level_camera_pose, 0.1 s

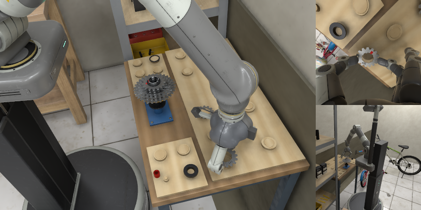R 113 719 465, 0 100 0, 56 0 83, 49, tips 0 -39 162, 30 106 171, 0 34 162, -30 101 174. Base. Camera 1567, -8 73 68, 99 11 0
R528680366500600500556500583049t500500500i500500500m500500500r500500500 B500500500

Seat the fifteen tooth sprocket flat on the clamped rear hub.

R528679366500600500556500583034t500504498i500494503m500495497r500496502
